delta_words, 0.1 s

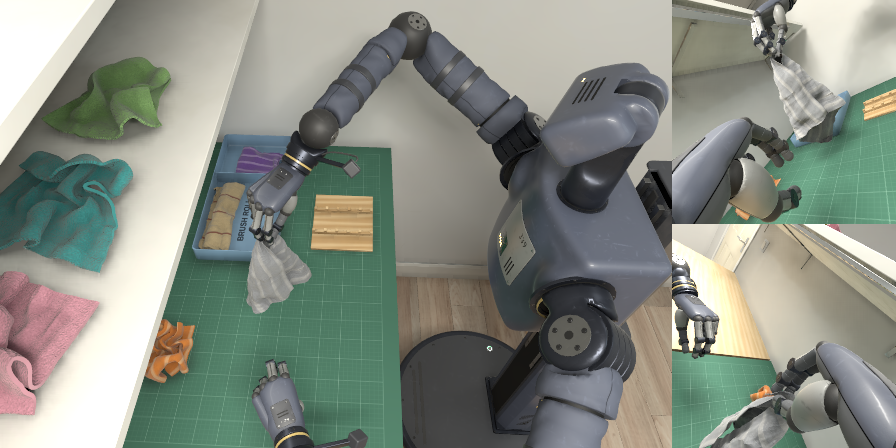R -123 724 558, -21 95 -24, -61 -31 -72, 0, tips 16 42 122, 23 56 125, 6 56 124, -10 43 56, -22 42 51. L -100 905 343, -16 78 61, 36 62 -70, 29, tips 15 -25 124, 23 -69 125, 7 -70 125, -10 -40 66, -22 -39 59. Base. Camera 1840, 0 78 63, 100 0 0

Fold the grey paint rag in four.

R left 2 up 20 away 2 tipnear 1 cw 2 tipleft 1t500507498i499496499m500497499r500500500l501499500 L left 1 up 2 away 3 tipaway 1 tipleft 1 open 1t500500500r500500500l500500500 B500500500
